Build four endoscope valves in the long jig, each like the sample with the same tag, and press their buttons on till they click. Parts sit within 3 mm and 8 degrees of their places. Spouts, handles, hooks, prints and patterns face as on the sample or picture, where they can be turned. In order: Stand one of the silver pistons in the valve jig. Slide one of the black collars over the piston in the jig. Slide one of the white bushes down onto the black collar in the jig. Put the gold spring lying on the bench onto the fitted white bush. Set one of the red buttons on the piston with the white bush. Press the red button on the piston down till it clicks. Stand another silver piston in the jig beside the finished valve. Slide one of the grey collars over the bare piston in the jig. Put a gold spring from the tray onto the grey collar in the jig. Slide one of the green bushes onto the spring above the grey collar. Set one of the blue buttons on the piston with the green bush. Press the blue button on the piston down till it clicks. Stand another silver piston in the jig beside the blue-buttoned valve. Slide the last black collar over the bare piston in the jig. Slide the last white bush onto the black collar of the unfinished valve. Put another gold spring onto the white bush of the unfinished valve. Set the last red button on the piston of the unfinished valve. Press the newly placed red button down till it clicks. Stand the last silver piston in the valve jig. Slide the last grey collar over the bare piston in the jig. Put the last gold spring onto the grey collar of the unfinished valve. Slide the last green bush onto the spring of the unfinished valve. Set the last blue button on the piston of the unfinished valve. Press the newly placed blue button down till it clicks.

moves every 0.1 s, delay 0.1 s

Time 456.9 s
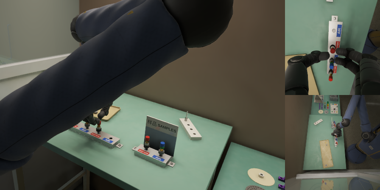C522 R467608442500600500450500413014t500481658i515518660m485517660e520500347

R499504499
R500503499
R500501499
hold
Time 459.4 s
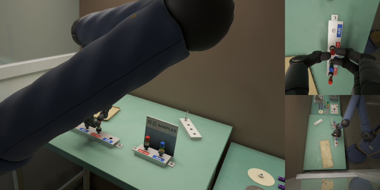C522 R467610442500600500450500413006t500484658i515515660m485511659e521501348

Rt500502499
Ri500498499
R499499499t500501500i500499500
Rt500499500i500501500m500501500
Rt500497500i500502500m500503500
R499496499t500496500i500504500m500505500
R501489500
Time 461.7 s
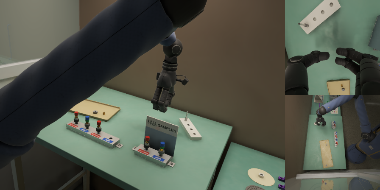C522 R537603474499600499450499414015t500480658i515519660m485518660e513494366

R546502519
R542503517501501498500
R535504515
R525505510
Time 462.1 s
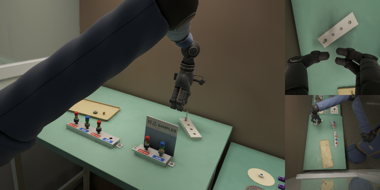C522 R556605483499600500449499414015t500480658i515519660m485518660e512498379

R516506506
R507503502
hold
hold
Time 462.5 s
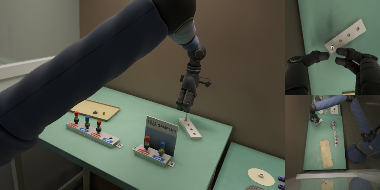C522 R560607485500600500449500414015t500480658i515519660m485518660e513499382

R499498499500500500500
hold
R499501499
R498504499
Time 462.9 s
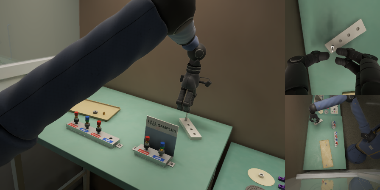C522 R560608485500600500449500414015t500480658i515519660m485518660e513500383

R499509499
R499514500
R499517499
R499517499
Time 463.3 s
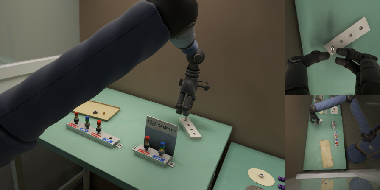C522 R560614485500600500449500414015t500480658i515519660m485518660e515503383

R499514499
R499510499
R499507498
R499504498
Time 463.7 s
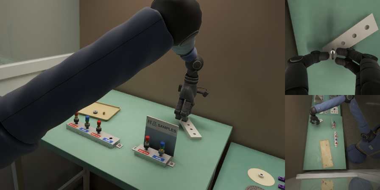C522 R560620485500600500449500414015t500480658i515519660m485518660e518506383

R499502499
hold
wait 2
R500497498t500505500i500495500m500495500
hold
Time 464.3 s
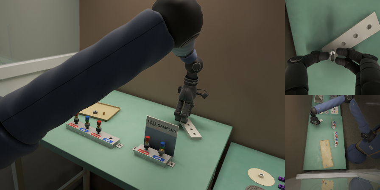C522 R560621485500600500449500414015t500480658i515519660m485518660e518506383

Ri500495500m500495500
Rt500503500i500495500m500495500
Rt500503500i500495500m500495500
Rt500498500i500499500m500495500
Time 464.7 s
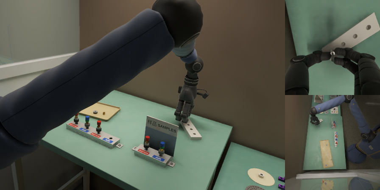C522 R560621485500600500449500414004t500485658i515513660m485512660e518506383

Ri500501500m500495500
Rt500501499i500498499m500500499
Rt500504499i500497499m500500499
hold
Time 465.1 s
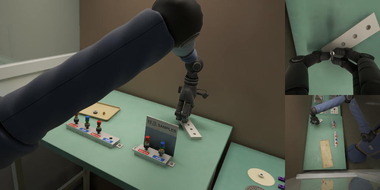C522 R560621485500600500449500414003t500484658i515512660m485508660e518506383

Rt500503499i500497499
Ri500496498m500499500
hold
Rt500503499
R499497499
R499491499
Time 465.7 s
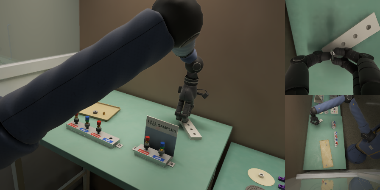C522 R560621485500600500449500414001t500486658i515512660m485508659e518506383

R498484498
R488480492
R475481486
R464485479
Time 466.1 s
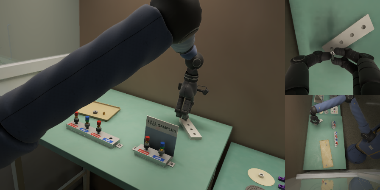C522 R557615483500600500449500414001t500486659i515512660m485508659e516501377

R457489475
R454492474
R454493475
R453494475500499501500
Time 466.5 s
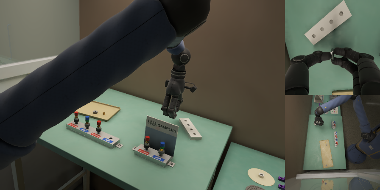C522 R539610472501600500449501414001t500486659i515512661m485508659e516497362

R453494474
R453494474
R453496474
R453497474
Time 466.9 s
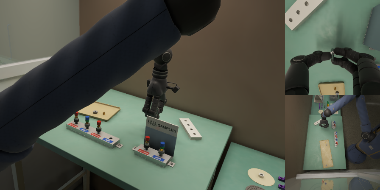C522 R518609460501600501450501414001t500486659i515512661m485508659e516496349

R453496474
R453496474
R453498474
R453499475
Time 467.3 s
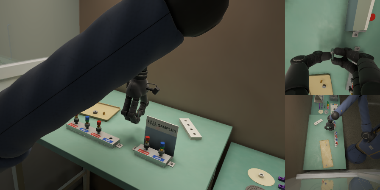C522 R498608448501600501450501414001t500486659i515512660m485508659e516495340

R454500475
R458502477
R465506481e503504496
R479512489e505506502
